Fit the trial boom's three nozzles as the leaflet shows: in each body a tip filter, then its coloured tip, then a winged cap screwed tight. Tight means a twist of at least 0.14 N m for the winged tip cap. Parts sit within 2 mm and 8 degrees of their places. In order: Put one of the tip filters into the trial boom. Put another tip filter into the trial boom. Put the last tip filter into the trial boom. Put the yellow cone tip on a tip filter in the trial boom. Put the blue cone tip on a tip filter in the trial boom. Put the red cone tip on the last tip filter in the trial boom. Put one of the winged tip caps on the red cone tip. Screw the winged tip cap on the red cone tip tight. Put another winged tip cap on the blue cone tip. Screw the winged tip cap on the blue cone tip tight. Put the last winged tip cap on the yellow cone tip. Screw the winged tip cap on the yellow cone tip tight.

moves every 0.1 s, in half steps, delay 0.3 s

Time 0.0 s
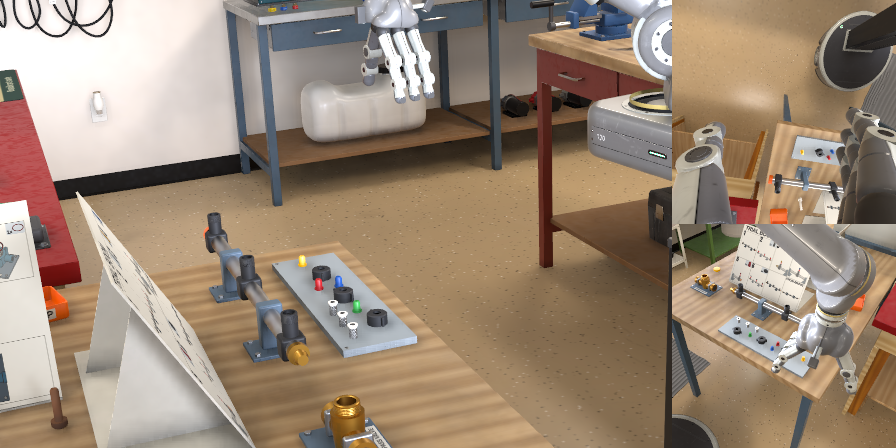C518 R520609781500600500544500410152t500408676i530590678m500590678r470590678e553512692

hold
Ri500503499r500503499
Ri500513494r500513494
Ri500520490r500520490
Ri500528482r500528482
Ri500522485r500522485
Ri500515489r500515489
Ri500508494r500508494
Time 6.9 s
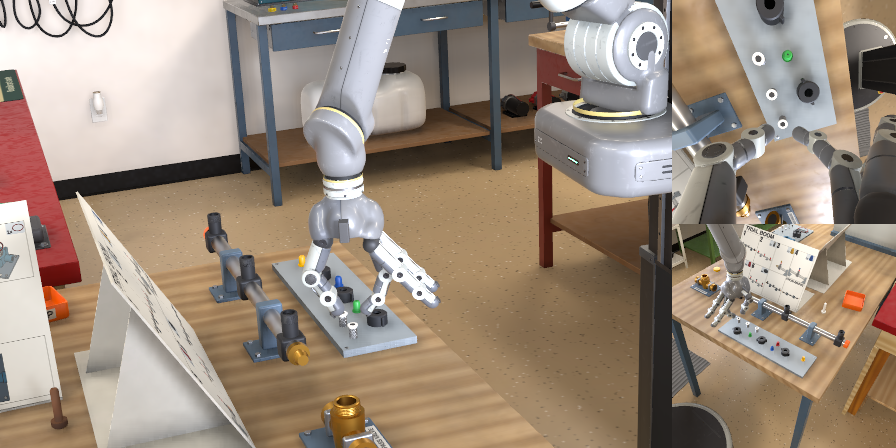C518 R496668650500600500600500495023t500475676i530623659m500521678r470622659e535510633

R500512500498500502500
R500508500
hold
hold
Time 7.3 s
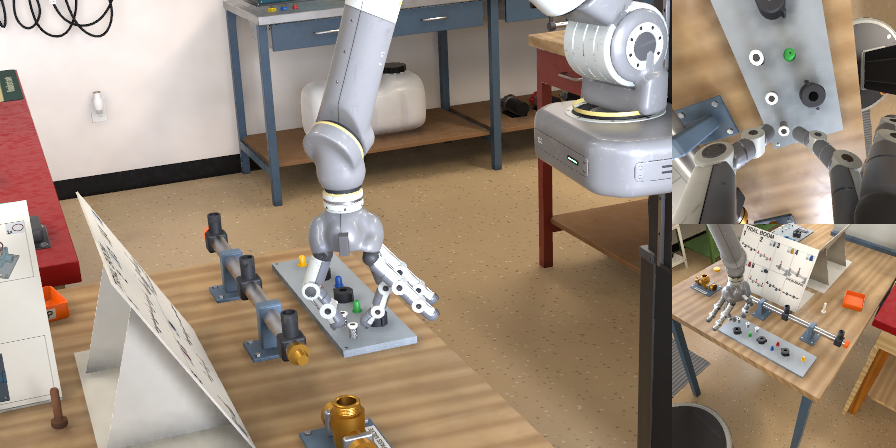C518 R495672650500600500600500495023t500475676i530623659m500521678r470622659e532513635

hold
R502500500t500504500i500502498m500495500r500503498
hold
Rt500504500m500494500
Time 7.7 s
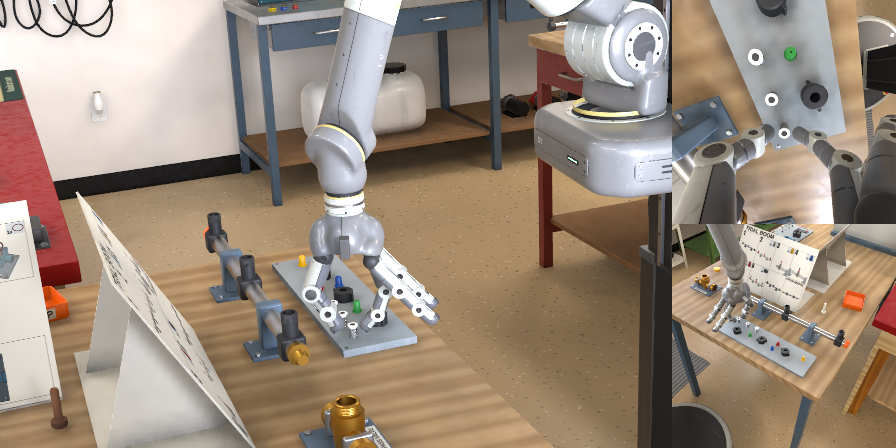C518 R495673650499600500600501495023t500475676i530623659m500521678r470622659e531513635

Rt500504500m500494500
Rt500504500m500494500
Rt500501500m500498499
Rt500503499i500501499m500494497r500496504
